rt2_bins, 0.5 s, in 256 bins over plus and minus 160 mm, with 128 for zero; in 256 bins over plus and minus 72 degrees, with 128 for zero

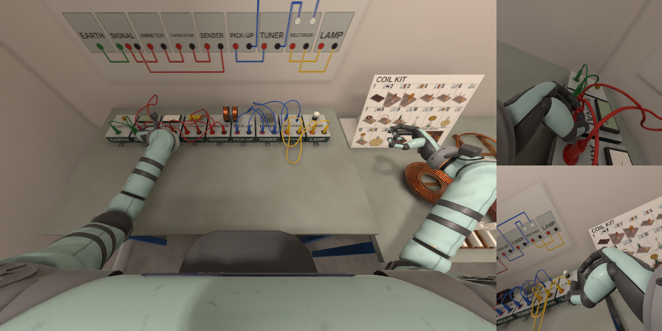R 428 -411 196, 40 85 -34, 91 -42 0, 11, tips 15 23 91, 14 56 91, 5 36 62. L 586 415 62, 90 23 -38, 31 -93 18, 0, tips 14 -30 89, 16 -46 91, 6 -36 54. Base. Head 0 55. Camera 104 -2 577, 50 0 -86, 0 -100 0

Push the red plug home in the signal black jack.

0 128 127 128 128 128 128 220 128 128 128 128 128 128 128 128 128 128 128 122 128 128 128 255 128 128 128 128 128 128 128 127 127 128 128 128 128 128
